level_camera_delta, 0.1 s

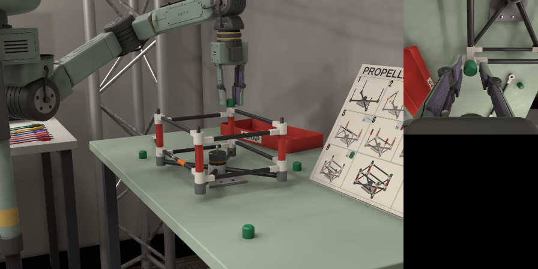R 70 217 1466, 0 100 0, -92 0 -39, 29. Base. Camera 389, -1 21 98, 100 3 0

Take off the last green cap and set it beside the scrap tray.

R500500500500500500471 B500500500
